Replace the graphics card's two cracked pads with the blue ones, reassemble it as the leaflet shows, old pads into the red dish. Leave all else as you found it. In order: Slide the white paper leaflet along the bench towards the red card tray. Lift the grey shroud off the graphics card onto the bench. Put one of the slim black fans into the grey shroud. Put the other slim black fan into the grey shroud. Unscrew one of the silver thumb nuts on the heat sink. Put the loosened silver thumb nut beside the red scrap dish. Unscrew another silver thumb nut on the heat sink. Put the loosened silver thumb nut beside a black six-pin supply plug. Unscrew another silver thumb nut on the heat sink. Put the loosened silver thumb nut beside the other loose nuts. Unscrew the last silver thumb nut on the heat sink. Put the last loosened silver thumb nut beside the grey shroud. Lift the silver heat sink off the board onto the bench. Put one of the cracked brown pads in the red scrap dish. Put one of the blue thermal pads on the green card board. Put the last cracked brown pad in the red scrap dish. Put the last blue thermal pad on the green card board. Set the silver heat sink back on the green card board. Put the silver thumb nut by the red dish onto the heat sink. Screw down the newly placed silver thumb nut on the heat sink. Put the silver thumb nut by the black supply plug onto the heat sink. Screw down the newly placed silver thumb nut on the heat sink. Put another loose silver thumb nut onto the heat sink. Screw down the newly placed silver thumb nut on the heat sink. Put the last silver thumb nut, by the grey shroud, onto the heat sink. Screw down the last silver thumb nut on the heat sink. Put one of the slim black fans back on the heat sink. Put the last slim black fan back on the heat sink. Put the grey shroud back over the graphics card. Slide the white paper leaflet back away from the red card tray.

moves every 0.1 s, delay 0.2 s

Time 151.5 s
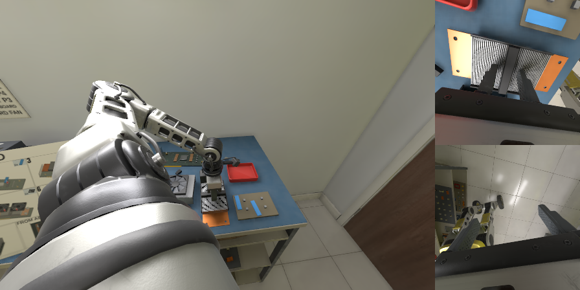C535 R598558186500600500554500416110e577534124 L496623338500600500511500401038e433532340 E557536

L500494500
L499488501500499500500
L496487506500493500500
L492489514500486500500
L486492529500479500500
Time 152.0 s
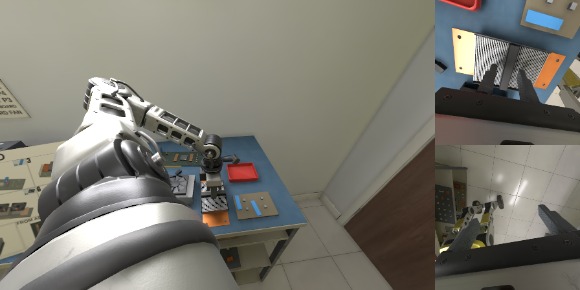C535 R598558186500600500554500416110e577534124 L495619339500600500516500401038e432528339 E557536

L479494541500472500493
L476495547500469500500
L474496549500469500500e495494495
L474498550501469500500
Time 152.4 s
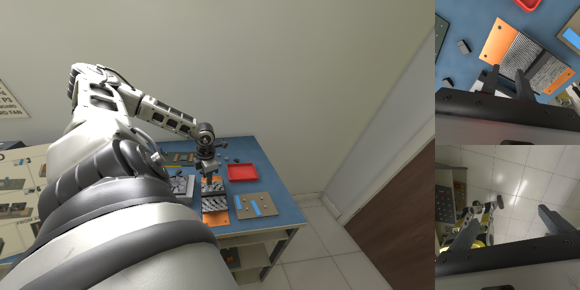C535 R598558186500600500554500416110e577534124 L488616353500600500548500412031e430522337 E557536

L474499550501469500490
L474501550500468500500
L474502550500467500500
L476505547500468501500
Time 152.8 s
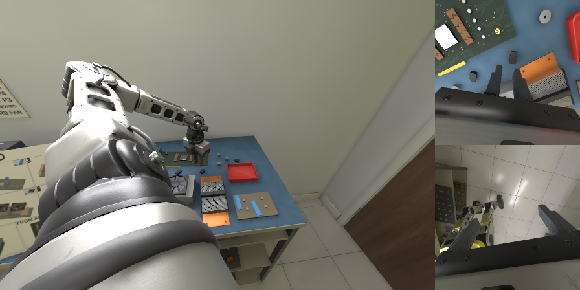C535 R598558186500600500554500416110e577534124 L475615378500600500587500450021e429523336 E557536

L478509541500470501500
L485512528501476500500
L492512515501483500500
L497508506501492501500
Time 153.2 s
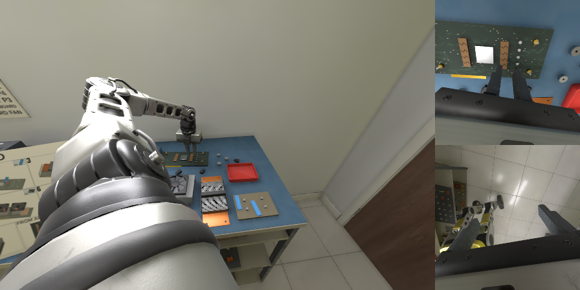C535 R598558186500600500554500416110e577534123 L466618394500600499599500489021e432530339 E557536

hold
hold
L500500500500500500500
L500500500
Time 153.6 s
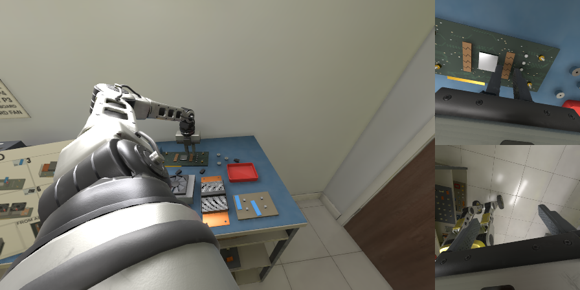C535 R598558186500600500554500416110e577534124 L465621397500600500600500500021e433533340 E557536

L500501500
L500508500
L500515500
L500514501
L500509500
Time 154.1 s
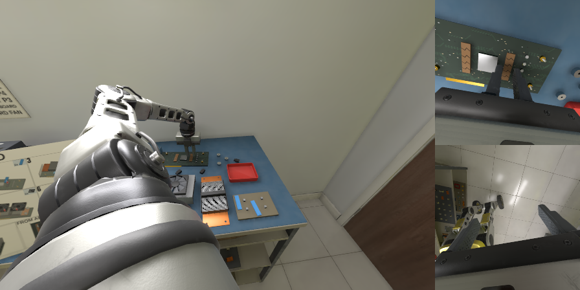C535 R598558186500600500554500416110e577534124 L465624397500600500600500500021e434535341 E557536

hold
hold
L500500500500500500479
hold
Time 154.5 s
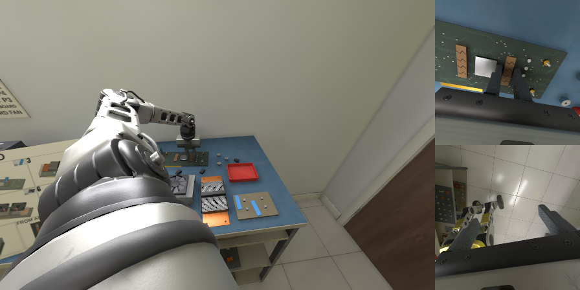C535 R598558186500600500554500416110e577534124 L465626397500600500600500500021e435537341 E557536

L500500500
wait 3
L500495500
L502490500
L508487497
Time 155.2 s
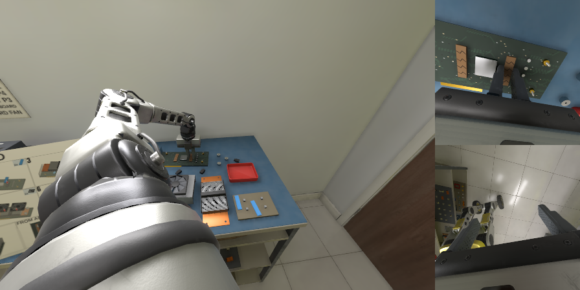C535 R598558186500600500554500416110e577534124 L465626397500600500600500500015e435537341 E557536

L516487493
L532489488500499500500
L546491482499498500500
L554494479499498500500
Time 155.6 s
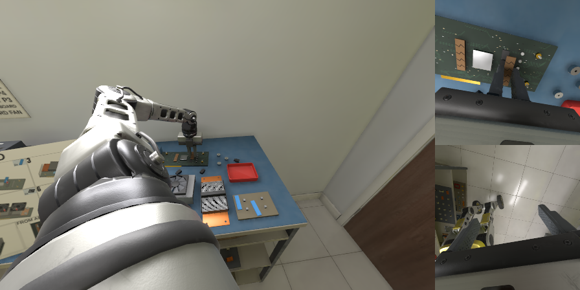C535 R598558186500600500554500416110e577534124 L469621395500600500600500500015e434534341 E557536

L555496478500498500500
L556498478
L556498478500498499500
L556499478
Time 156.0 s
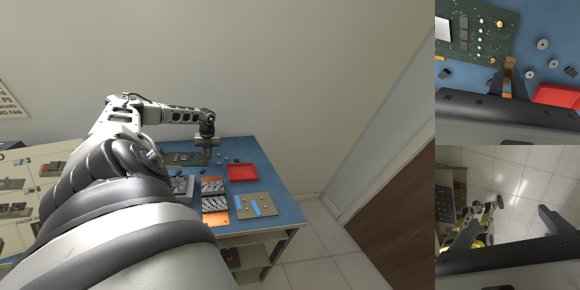C535 R598558186500600500554500416110e577534124 L491618387500600500600500503015e438541343 E557536

L556500478500498500500e535523507
L554500478e538521505
L549501480500499500500e537518503
L534505486e527514500
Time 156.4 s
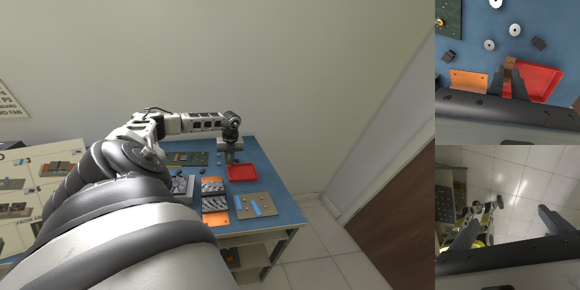C535 R598558186500600500554500416110e577534124 L519617375500600500600500506015e456555346 E557536

L518508493500499499500
L507506497
hold
hold
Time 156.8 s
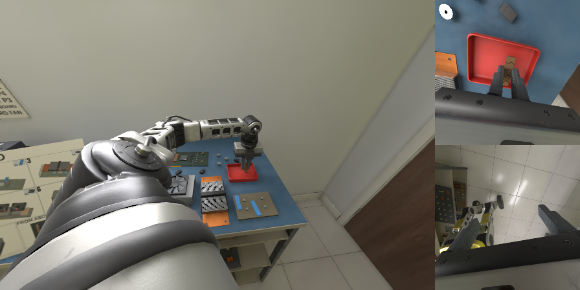C535 R598558186500600500554500416110e577534124 L532620370501600500600499508015e464560346 E557536

L500507500500501501500
L501514500
L501515499
L500512500
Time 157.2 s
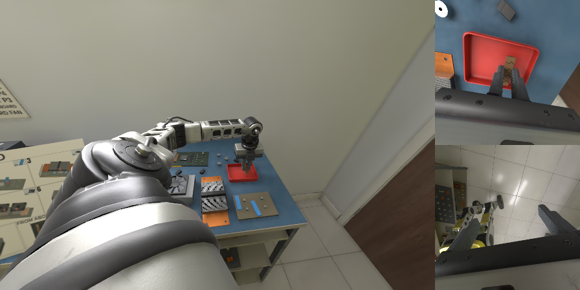C535 R598558186500600500554500416110e577534124 L532621370500600500600500507015e464560346 E557536

L500508500
L500506500
hold
hold
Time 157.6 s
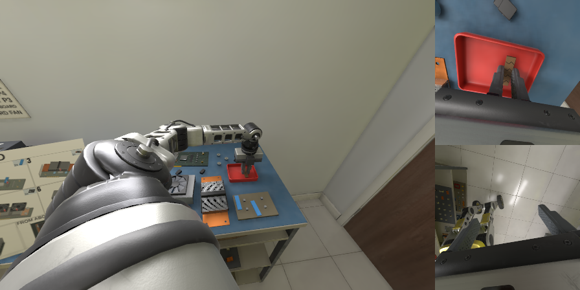C535 R598558186500600500554500416110e577534124 L532627370500600500600500507015e465562345 E557536

hold
L500500500500500500515
L500500500500500500509
hold
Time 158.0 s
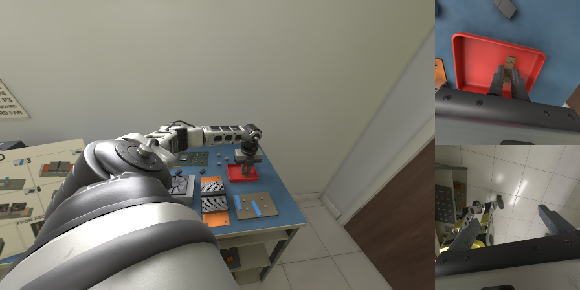C535 R598558186500600500554500416110e577534124 L532627370500600500600500507023e465562345 E557536

hold
L500498500
L500494500
L500488498500505500500
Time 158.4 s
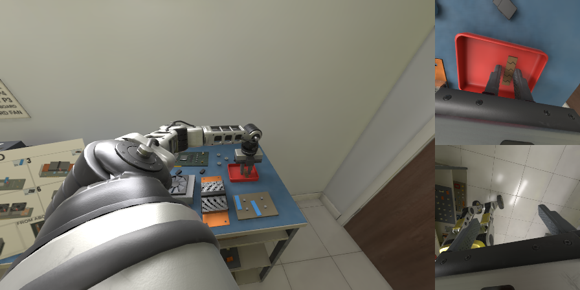C535 R598558186500600500554500416110e577534124 L532627370500600500600500507024e465562345 E557536

L501482495500515500500
L501479482501528500514
L502481462501541499500
L502489448501547499514
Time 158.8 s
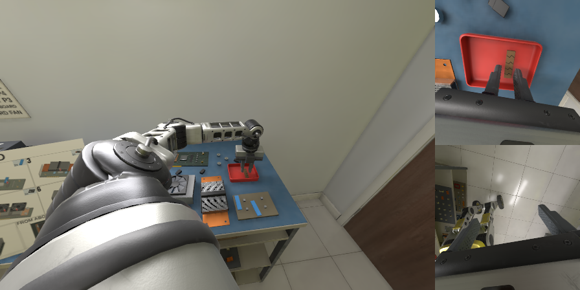C535 R598558186500600500554500416110e577534123 L533621368500600500600500491025e464560346 E557536

L502497441501547499500
L503503440501545499517
L503505442501542499500
L502506451501535499500
